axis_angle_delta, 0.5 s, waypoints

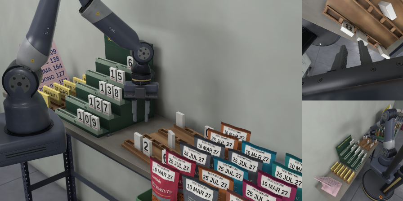R 402 -158 143, -9 -9 -99, 88 -48 -3, 27. Base. Camera -165 -1448 762, 40 84 -37, 90 -43 -2

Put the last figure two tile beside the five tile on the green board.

position: 0.4 -3.6 -3.6; rotation: 0.17 -0.09 0.98 35.7
base: 0.0 0.0 0.0
